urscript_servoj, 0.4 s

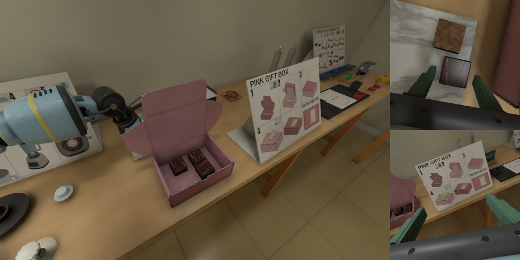R joints 20 56 73 137 -86 91 9, 350 -448 329, 88 23 -42, 26 -97 0, 110. L joints 115 41 -93 88 -88 64 -13, 603 173 51, 17 -31 -93, -87 -50 0, 68. Torso joints 384. Base. Head 0 43. Camera 206 0 472, 73 0 -68, 0 -100 0
servoj([0.3409, 0.9796, 1.2664, 2.3954, -1.4990, 1.5809, 0.1484]) # right
rq_move(0) # right
servoj([2.0045, 0.7069, -1.6211, 1.5415, -1.5307, 1.1199, -0.2336]) # left
rq_move(98) # left
set_torso([0.384])
set_base([0.000, 0.000, 0.0000])
set_head([0.0006, 0.7468])

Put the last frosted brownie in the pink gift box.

servoj([0.3420, 0.9809, 1.2677, 2.3948, -1.4977, 1.5813, 0.1493]) # right
servoj([1.9818, 0.6829, -1.6397, 1.5155, -1.5463, 1.0841, -0.2348]) # left
set_base([0.000, 0.000, 0.0002])
set_head([-0.0020, 0.7469])
